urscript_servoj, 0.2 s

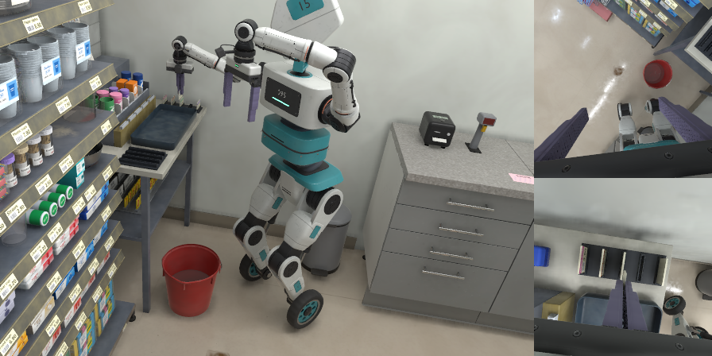R joints -42 66 74 70 -126 110 -94, 140 -775 103, -10 -9 -99, -70 71 1, 3. L joints 143 20 -114 80 -42 98 -128, 428 106 381, 0 0 -100, 0 -100 0, 128. Torso joints 326. Base. Camera 1307 1252 952, -59 -64 -49, -78 62 12
servoj([-0.7354, 1.1573, 1.2939, 1.2161, -2.2075, 1.9165, -1.6402]) # right
rq_move(250) # right
servoj([2.4894, 0.3549, -1.9819, 1.3894, -0.7390, 1.7147, -2.2279]) # left
rq_move(0) # left
set_torso([0.326])
set_base([0.000, 0.000, 0.0000])

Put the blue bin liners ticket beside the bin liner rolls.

servoj([-0.6856, 1.3000, 1.1691, 1.1140, -2.1247, 1.8845, -1.5711]) # right
rq_move(255) # right
set_base([0.000, 0.000, -0.0002])
